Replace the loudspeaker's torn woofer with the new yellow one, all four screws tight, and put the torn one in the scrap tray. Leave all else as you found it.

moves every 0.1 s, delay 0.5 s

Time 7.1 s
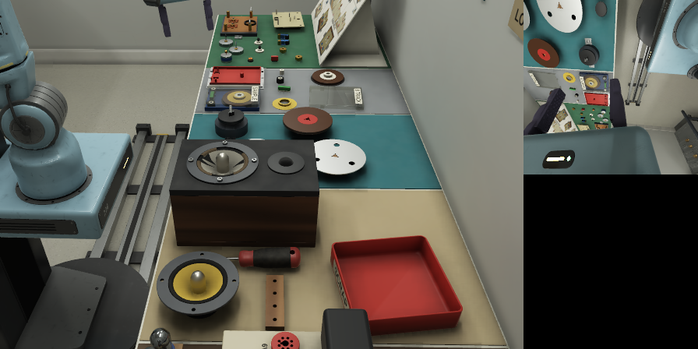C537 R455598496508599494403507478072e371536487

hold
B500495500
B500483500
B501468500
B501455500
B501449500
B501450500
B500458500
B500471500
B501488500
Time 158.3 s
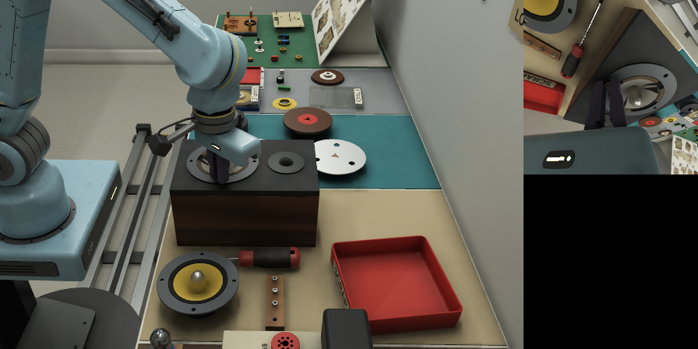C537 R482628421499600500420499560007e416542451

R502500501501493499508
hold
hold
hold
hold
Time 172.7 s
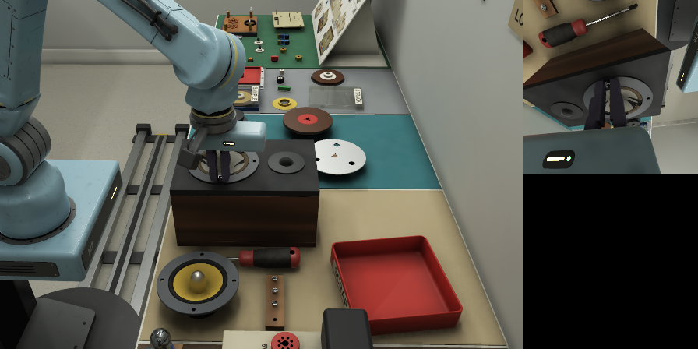C537 R482627420500600500400500499007e415542449

R501500502
hold
R501500502501501500508
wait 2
R502500501
hold
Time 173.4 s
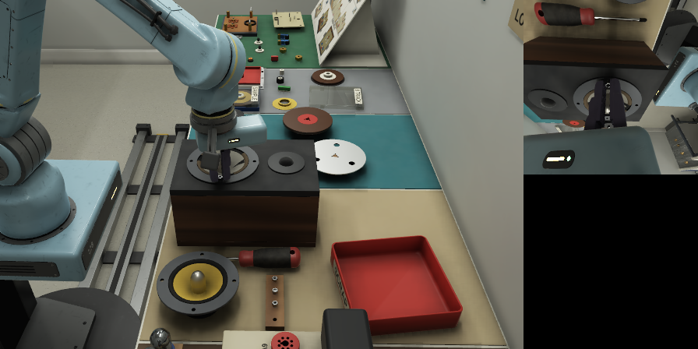C537 R482627420500600499403500475007e414542448

hold
R501500501500507499500
R500500501500516499500
R500500502501531499500
R500501503501545500500
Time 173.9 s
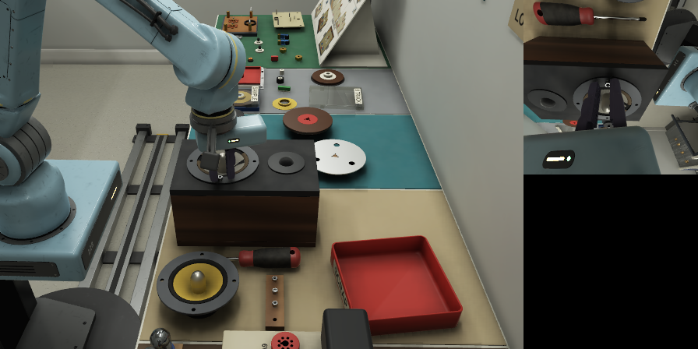C537 R482627420500600500403500476015e414542448

R501500504500552500500
R501500503500552500500
R501500502500552499500
R502501502500552500500
R503500502500553500500
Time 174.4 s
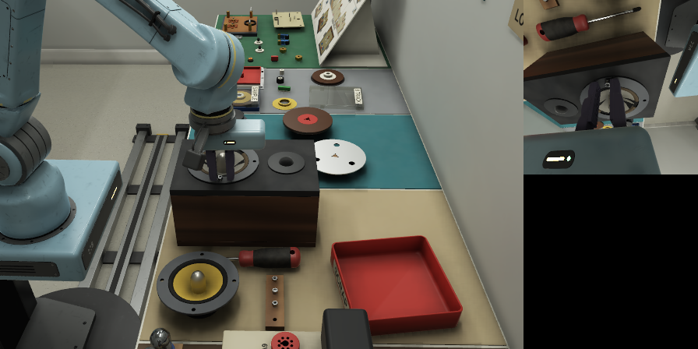C537 R482627420500600500400500509015e414542449

R503500501500552500500
R503500500500552500500e507502510
R503500500500552500500
R503500500500553499500
R502500498500554499500
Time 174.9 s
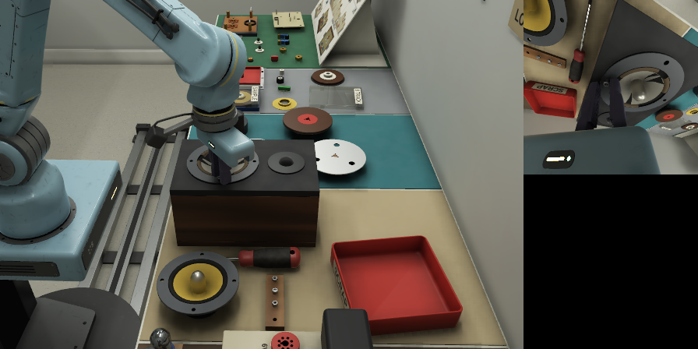C537 R483627422500600500451500587015e415542452

R502500498501554500500
R502500498501552500500
R500500497500548500500
R499500498500537500500
R499500499500519500500
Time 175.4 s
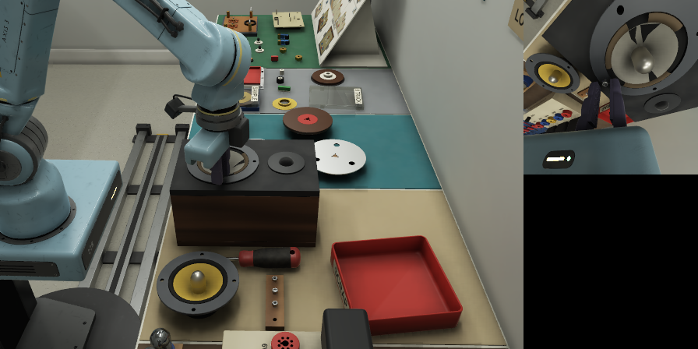C537 R484627422500600499546500589015e418543457

R500500499500505500491
R500501500
hold
hold
hold
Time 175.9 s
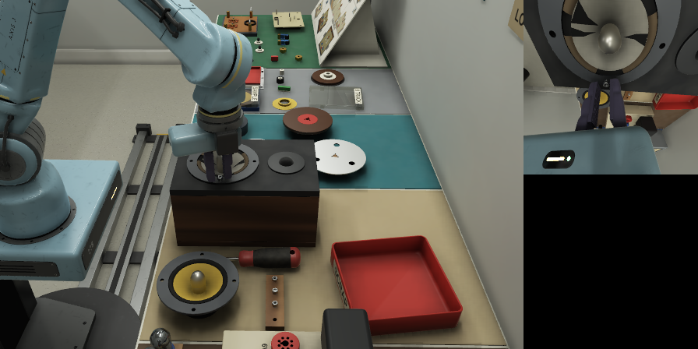C537 R485627421500600500596500527015e421544460

R502500501500499500497
R502500501500499500504
hold
hold
hold
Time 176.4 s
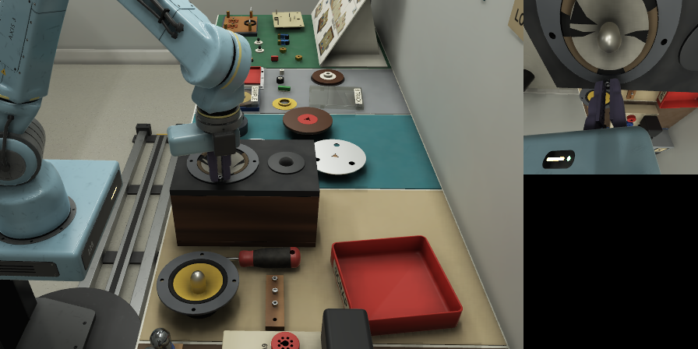C537 R484627420500600500597501525008e422544461

hold
R501500502500476499500
R501500502500453500500
R500500502500445500500e495498493
R500500502500445500500
R499500502500444500500
R499500501500444500500
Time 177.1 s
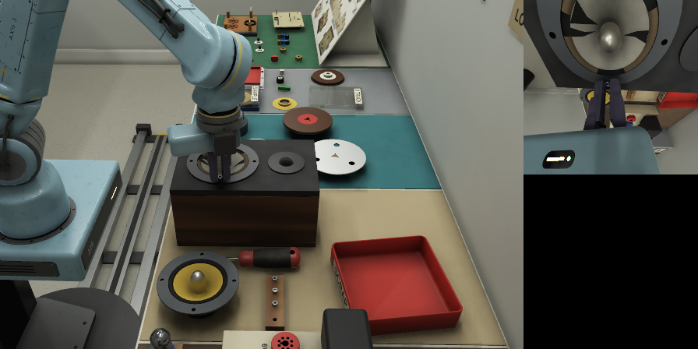C537 R484627420499600500597501526007e422544461

R499500501500445500500
R499500500500446500500
R499500500500449500500
R499500499500448500500
R499500499500448500500
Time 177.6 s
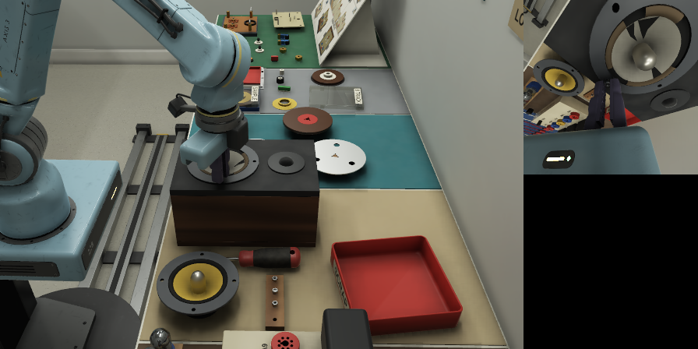C537 R484627421500600500536501593007e419543456

R500500499500448500500
R500500498500448500500
R501500498500448500500
R501499498500448500500
R501499498500455500500
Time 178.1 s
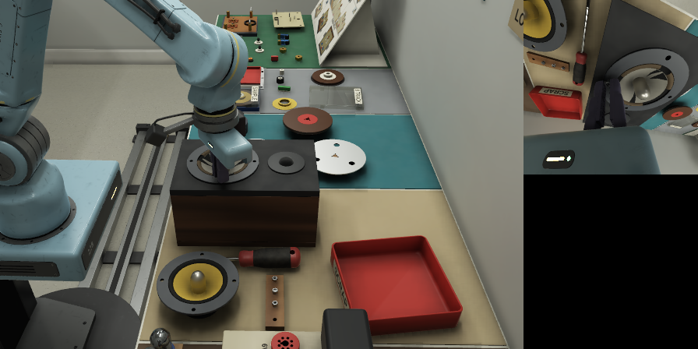C537 R483627421500600500441500581007e416542452

R502499499500476499500
R502498499500493499500
hold
hold
hold
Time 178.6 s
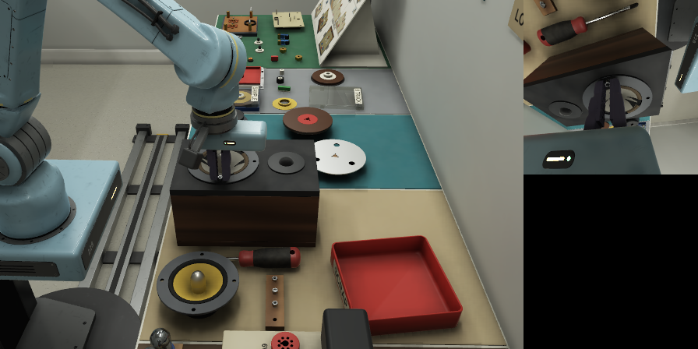C537 R482627420499600500400499497007e415542448

R502493500
R502485498500503499500
R505479491500513500500
R509479481500525500500
R515488471500539500500e519507497
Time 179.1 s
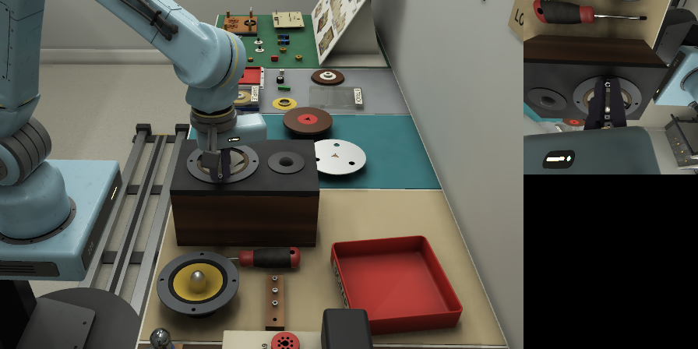C537 R482627420500600500403500475007e414542448

R517496464500549500500
R520501461500554500500
R521501458500555500500
R521500459500555500500
R521501459500555500500
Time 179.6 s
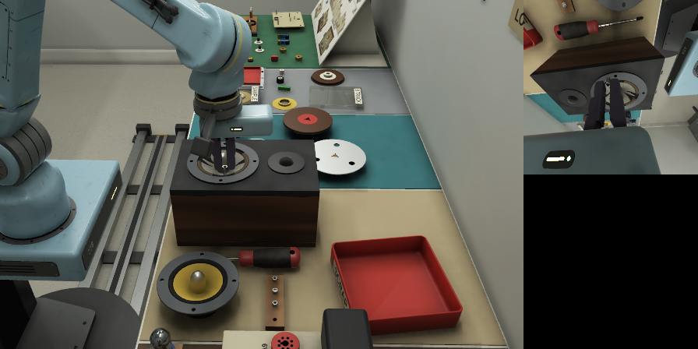C537 R486618415501600500400501501007e414542447

R521503459500555499500
R521508460500552499500
R517524467500543500500e533530487
R513542476500532500500
R507554488499517500500
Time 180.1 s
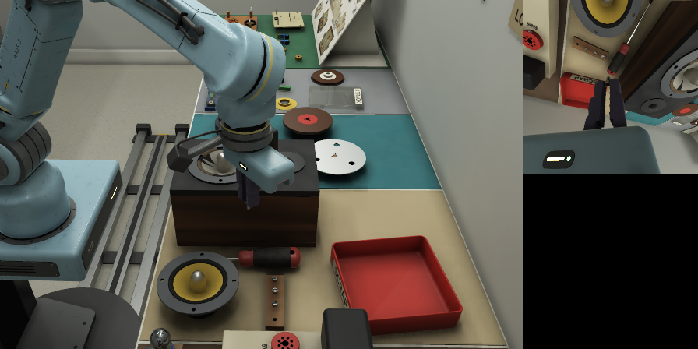C537 R496618393500600500448500586007e431550442

R501554496499506500500
R500548501
R500540501
R499527501
R499518500
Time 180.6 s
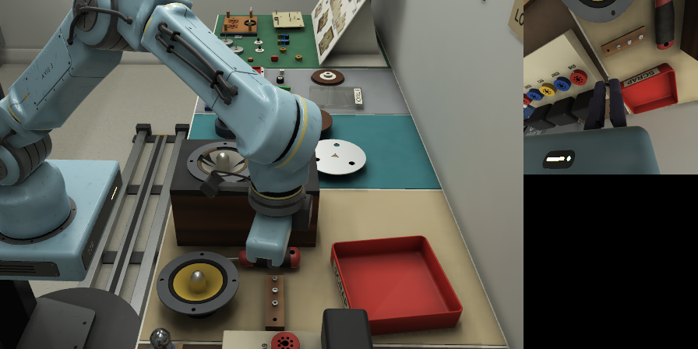C537 R506631376500600500524500597007e449565434

R500508500
hold
R500500500
hold
hold
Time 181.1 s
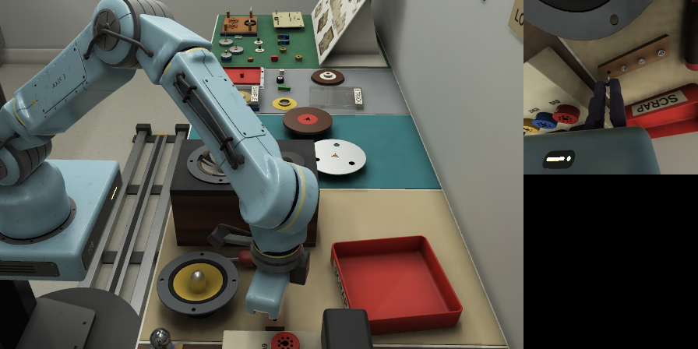C537 R506652376500600500526500597007e455572432

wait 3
R500502500
R501503500501499500500
R501503500
R500502500
R500502500
R500503500
hold
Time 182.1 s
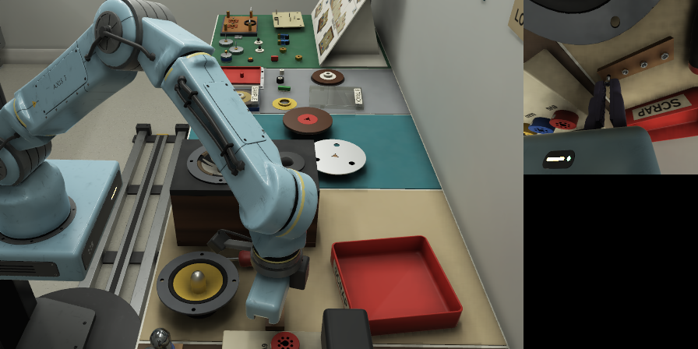C537 R506654376500600500526500597007e455573432

R500502500
R500502500
R500503500
R500503500
hold
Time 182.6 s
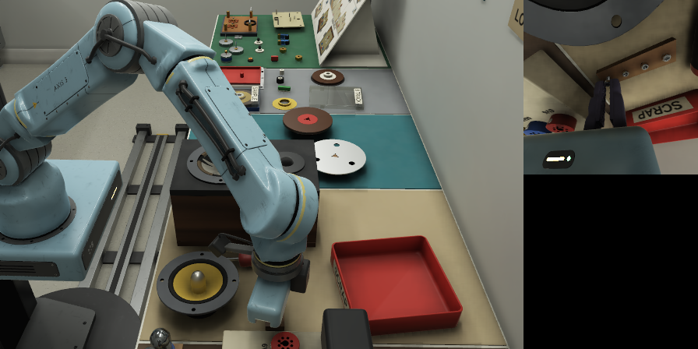C537 R506656376500600500525500597007e456573431

hold
hold
R500500500500500500510
R500500500500500500507
hold
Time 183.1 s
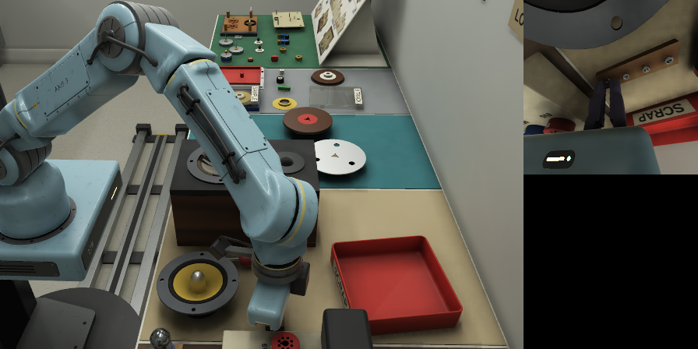C537 R506657376500600500525500597007e456574431

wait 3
R500494501
R500486502
R500472502
R500460501e491488507
R500450500
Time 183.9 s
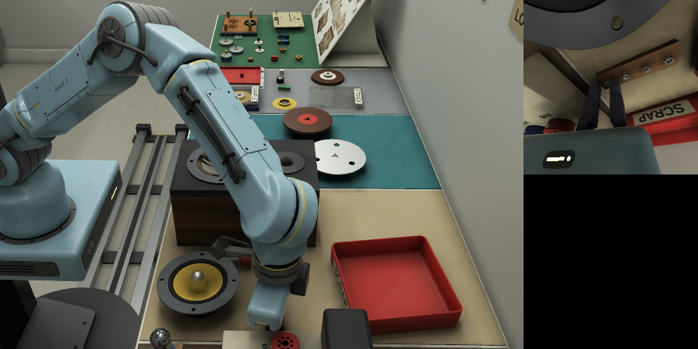C537 R506657376500600500525500597015e456574431

R500446502500503499516
R497447509501514496500
R494452520503526493500
R491469529505539490500
R489485533508548488500
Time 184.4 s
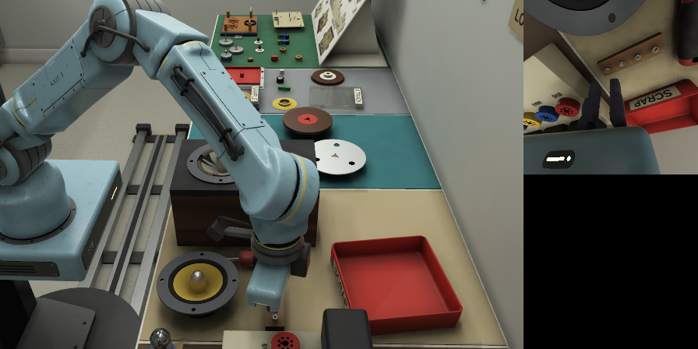C537 R506645376500600500525500597015e453570433

R487494535511551488500e475477536
R485496534514551488500e474480535
R484497535517550489500
R483497534519549489500
R482497532521547490500
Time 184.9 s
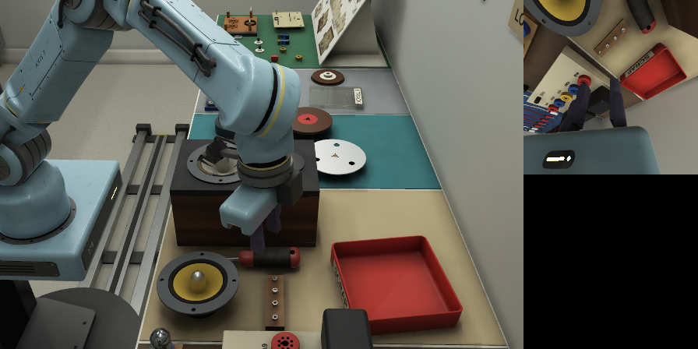C537 R503621384510599502558492581031e443558441

R481498531522544491500
R482499529522539492500
R484500526522534493500e465488507
R486500523521530494500e462489498
R486500523520527494500e454488482
